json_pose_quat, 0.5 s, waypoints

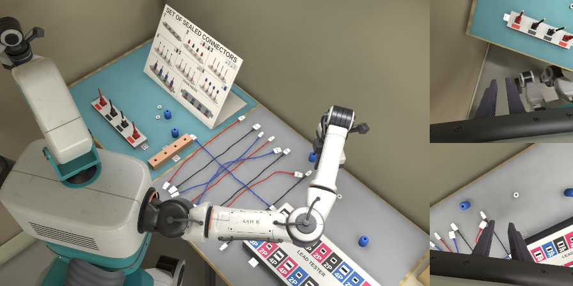R 382 -584 107, 0 1 -100, -94 -34 0, 31. L 371 315 208, 0 0 -100, -10 -100 0, 20. Base. Camera -412 -464 1278, 57 15 -81, 26 -97 0
{"right": {"position": [0.382, -0.584, 0.107], "rotation": [0.004, -0.819, 0.574, 0.004], "gripper": 0.031}, "left": {"position": [0.371, 0.315, 0.208], "rotation": [0.000, -0.999, 0.049, -0.002], "gripper": 0.020}, "base": [0.000, 0.000, 0.000]}

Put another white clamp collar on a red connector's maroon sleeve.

{"right": {"position": [0.375, -0.659, 0.043], "rotation": [0.000, -0.820, 0.573, -0.001]}, "left": {"rotation": [-0.002, -0.999, 0.048, 0.000]}}
